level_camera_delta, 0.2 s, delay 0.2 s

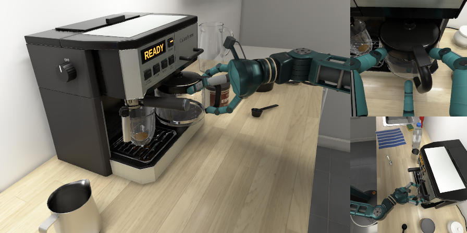R 62 288 646, -80 47 37, 58 44 68, 85, tips 0 -52 152, 44 25 152, -43 25 152. Camera 1334, -2 48 88, 100 5 0

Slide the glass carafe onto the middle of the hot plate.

R477500511500500500502t500500500i502501500m499501500
